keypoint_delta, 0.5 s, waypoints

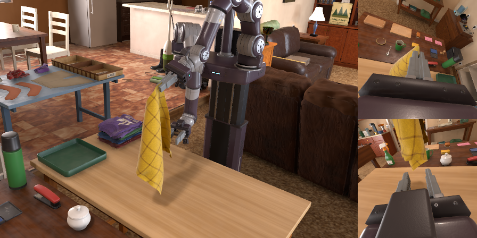R 4 709 1372, -37 10 -92, -93 0 37, 38. L -48 408 1213, -65 45 -61, -74 -21 63, 2. Base. Camera 1711, 2 40 91, 100 -5 0

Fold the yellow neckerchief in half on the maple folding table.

R484503515529503498525503485 L500483494523540512518537519
